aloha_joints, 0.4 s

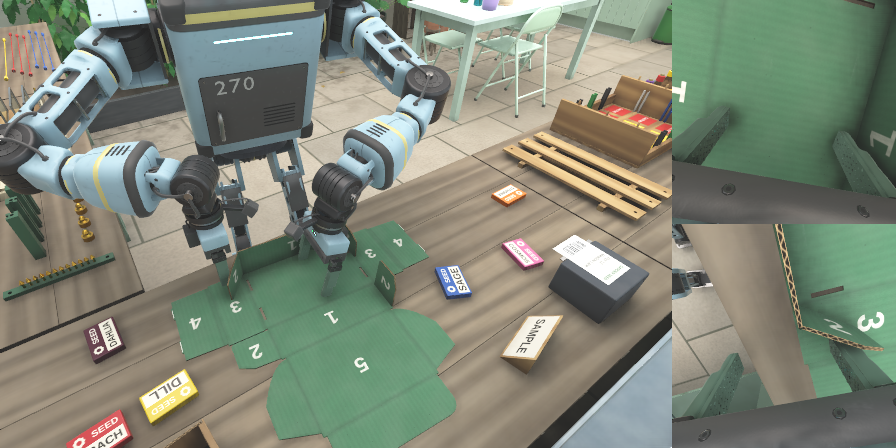R joints 86 44 -82 112 69 -87 -28, 432 -195 38, 0 -1 -100, 100 7 0, 87. L joints 96 14 -96 79 82 -64 -20, 513 -15 17, 2 -26 -97, -100 -8 0, 105. Torso joints 445. Base. Camera 1037 -188 634, -69 29 -66, 39 92 0
[1.681, 0.244, -1.671, 1.380, 1.427, -1.111, -0.351, 0.95, 1.506, 0.776, -1.434, 1.950, 1.205, -1.525, -0.480, 0.79, 0.445, 0.000, 0.000, 0.000]

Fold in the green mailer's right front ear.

[1.665, 0.238, -1.683, 1.369, 1.409, -1.092, -0.350, 0.95, 1.517, 0.647, -1.433, 1.876, 1.192, -1.555, -0.435, 0.86, 0.444, 0.000, 0.000, 0.000]
